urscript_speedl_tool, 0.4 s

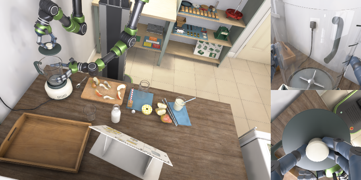R -466 711 877, 1 100 0, 68 0 74, 23, tips 0 -20 144, 12 19 146, -12 21 146. L -415 822 754, -86 0 -51, -51 0 86, 126, tips 0 71 145, 12 -73 147, -12 -71 147. Base. Camera 1010, 10 78 62, 99 -12 0

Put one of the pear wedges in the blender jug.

speedl(in_tool([0.027, 0.089, 0.193, 0.00, 0.00, -0.13]), a=5) # right
rq_move(239) # right
set_thumb([0.000, 0.000, 0.000]) # right
set_index([0.000, 0.000, 0.000]) # right
set_middle([0.000, 0.000, 0.000]) # right
speedl(in_tool([-0.009, -0.023, -0.184, -0.02, 0.05, 0.50]), a=5) # left
rq_move(45) # left
set_thumb([0.000, -0.038, 0.002]) # left
set_index([0.000, 0.037, 0.001]) # left
set_middle([0.000, 0.037, 0.001]) # left
set_base([0.000, 0.000, 0.000])
